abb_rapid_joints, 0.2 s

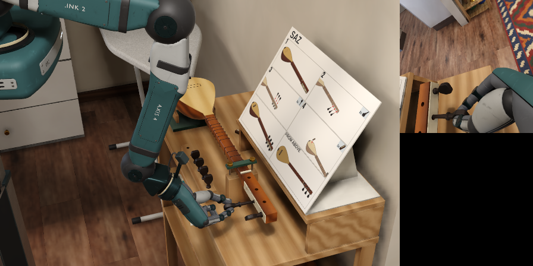R joints 6 93 107 -70 116, 501 -23 901, 83 46 -33, 15 -74 -66, 0, tips 15 37 124, 17 55 126, 7 45 62. Torso joints 950. Base. Camera 443 -1009 1770, 0 83 -56, 100 -2 -3
MoveAbsJ [6.1,93.4,107.3,-69.6,116.0], vmax, fine, tool0;
g_MoveTo 0.0;
Set_thumb [15.5,36.7,124.0];
Set_index [17.0,55.1,125.6];
Set_middle [6.7,45.2,62.3];
Set_torso [950.0];
Set_base [0.0,0.0,0.0];

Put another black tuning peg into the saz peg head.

MoveAbsJ [6.0,93.1,106.9,-69.1,115.7], vmax, fine, tool0;
g_MoveTo 0.1;
Set_thumb [16.9,52.0,118.7];
Set_index [18.9,39.5,119.6];
Set_middle [6.7,45.2,62.1];
